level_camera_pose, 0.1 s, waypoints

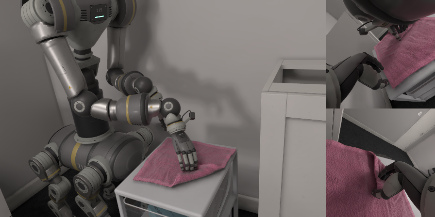R 30 516 755, 1 100 -1, 34 -1 -94, 34, tips 13 15 104, 17 62 105, 3 62 104, -10 64 102, -23 65 92. L -28 471 949, 4 100 -3, -87 5 49, 28, tips 12 -19 105, 18 -60 105, 3 -60 105, -10 -60 102, -23 -62 92. Camera 1152, -4 37 93, 99 12 0
R508629439501600499534499406034t500500500i500500500m500500500r500500500l500500500 L493618487504600497413505549028t500500500i500500500m500500500r500500500l500500500

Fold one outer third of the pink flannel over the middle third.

R507630439500600500534500406035t500502500i500499500m500500501r500498500l500497500 L493618487504600498413505549028
